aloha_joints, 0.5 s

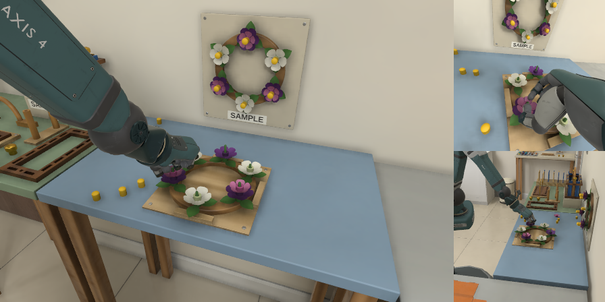R joints 28 8 136 -8 39, 493 -190 53, 37 23 -90, 53 -85 0, 5, tips 17 33 106, 18 60 108, 6 45 66. Torso joints 487. Base. Camera -1 -280 407, 85 -4 -52, -4 -100 2
[0.482, 0.143, 2.379, -0.148, 0.681, 0.05, 0.017, 0.033, 0.106, 0.018, 0.060, 0.108, 0.006, 0.045, 0.066, 0.487, 0.000, 0.000, 0.000]

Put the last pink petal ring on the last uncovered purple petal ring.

[0.383, 0.207, 2.230, -0.023, 0.558, 0.09, 0.017, 0.030, 0.106, 0.017, 0.064, 0.108, 0.006, 0.044, 0.073, 0.487, 0.000, 0.000, 0.000]
